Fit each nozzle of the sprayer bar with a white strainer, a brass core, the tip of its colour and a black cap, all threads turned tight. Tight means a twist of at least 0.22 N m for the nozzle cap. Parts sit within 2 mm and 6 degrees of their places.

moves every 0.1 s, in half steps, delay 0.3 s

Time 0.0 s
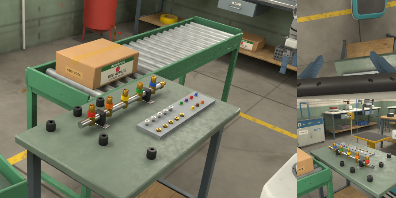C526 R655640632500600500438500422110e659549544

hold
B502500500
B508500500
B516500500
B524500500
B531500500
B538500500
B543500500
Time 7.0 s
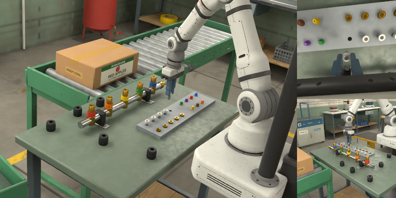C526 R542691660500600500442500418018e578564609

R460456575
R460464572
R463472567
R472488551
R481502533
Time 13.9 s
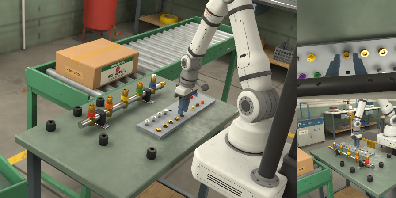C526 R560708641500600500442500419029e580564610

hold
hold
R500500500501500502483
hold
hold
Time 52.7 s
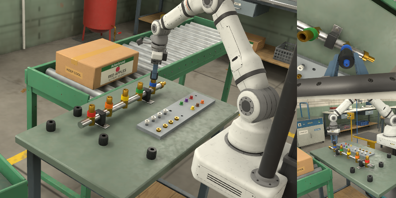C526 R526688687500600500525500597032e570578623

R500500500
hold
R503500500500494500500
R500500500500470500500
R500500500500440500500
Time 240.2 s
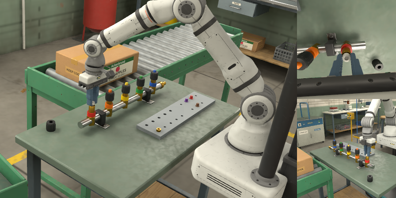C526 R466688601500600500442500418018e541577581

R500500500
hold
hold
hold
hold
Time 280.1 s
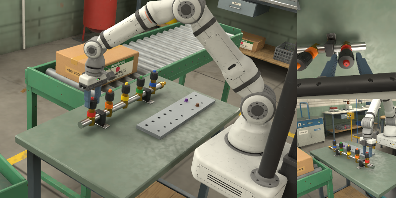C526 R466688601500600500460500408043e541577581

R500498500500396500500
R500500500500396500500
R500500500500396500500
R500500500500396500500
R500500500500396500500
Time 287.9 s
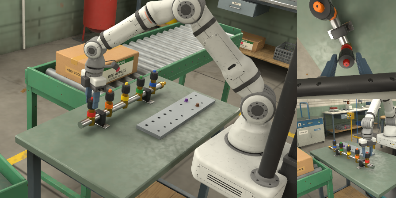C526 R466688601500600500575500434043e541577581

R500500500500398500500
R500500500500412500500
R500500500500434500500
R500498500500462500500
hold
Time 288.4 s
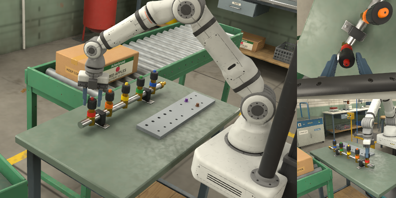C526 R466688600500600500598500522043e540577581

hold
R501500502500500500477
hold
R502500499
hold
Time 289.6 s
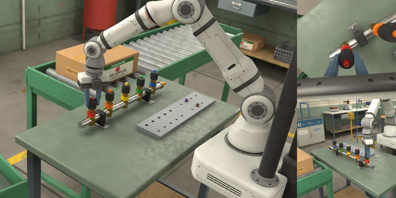C526 R466688601500600500590500544032e541577581

R499500498500594500500
R499500498500600500500
R499500498500602500500
R499500498500604500500
R499500498500604500500
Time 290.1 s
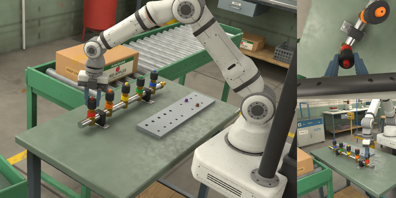C526 R466688601500600500598500481032e541577581

R499500498500602500500
R499500498500602500500
R499500498502602499500
R499500498502602499500
R499500498500602500500
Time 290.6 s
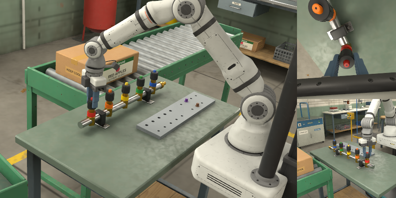C526 R466688601500600500543500410032e541577581

R499500498500602500500
R499500498500602500500
R499500498500602500500
R499500498500602500500
R499500498500600500500
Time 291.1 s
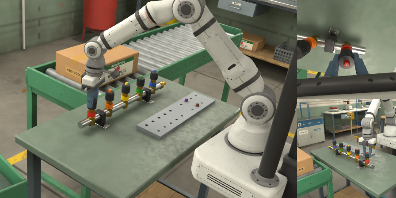C526 R466688601500600500453500412032e541577581

R499500498500588500500
R499500498500574500500
R499500498500558500500
R499500498500546500500
R499500498500538500500
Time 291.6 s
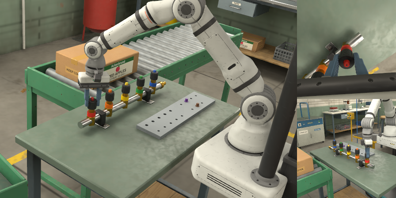C526 R466688601500600500402499480032e541577581

R499500498500536500500
R499500498500534500500
R499500498499534498500
R499500498499534498500
R499500498500536500500
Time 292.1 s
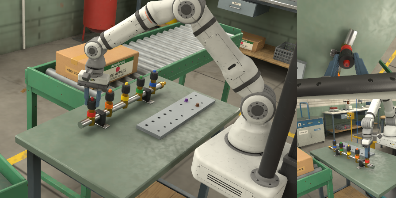C526 R466688601499600500402499520032e541577581

R499500498500536500500
R499500498499534498500
R499500498499534498500
R499500498499536498500
R499500498499536498500
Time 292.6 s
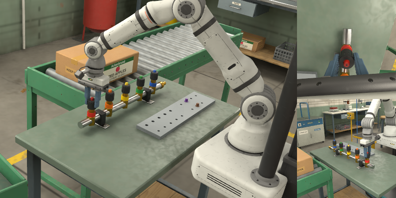C526 R466689601499600500414499550032e541577581

R499500498499534498500
R499500498499534498500
R499500498499534498500
R500500500499536498500
R500500500500492500500
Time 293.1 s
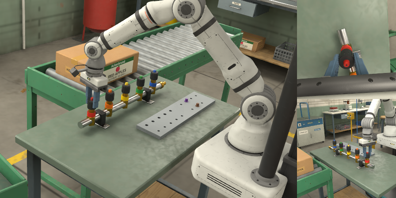C526 R466689601499600500434499575033e541577581

hold
hold
hold
hold
R500500500500496500514
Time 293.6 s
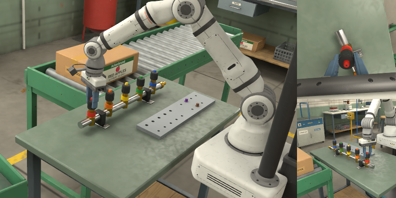C526 R466689601500600500439500579032e541577581

hold
hold
hold
R500490500
R500470500
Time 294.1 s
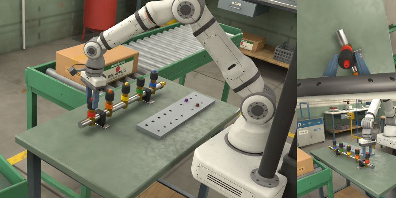C526 R466689601500600500438500578046e540577581

R502446499500500500524
R506420498
R516406494
R533408487
R545426482
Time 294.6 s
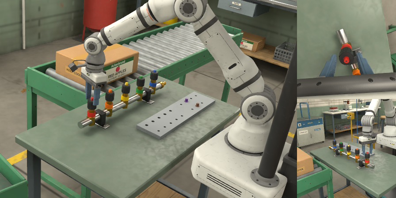C526 R466681600500600500438500578046e545573580

R545452482
R533476487
R516492494
hold
R500500500
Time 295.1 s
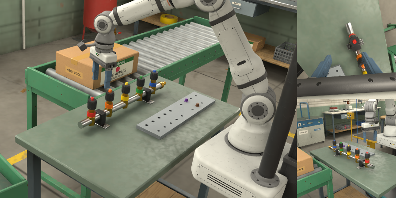C526 R475662597499600500437500578070e558562576

hold
hold
hold
hold
hold
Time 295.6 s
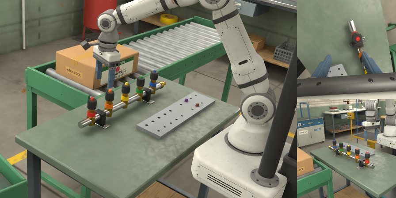C526 R477661596500600500437500578070e558562576

hold
hold
hold
hold
hold
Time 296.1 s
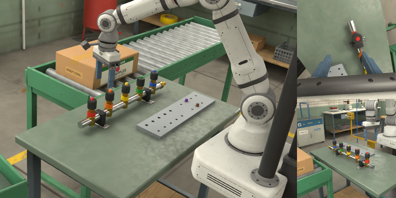C526 R477661596500600500438500578070e558562576

done
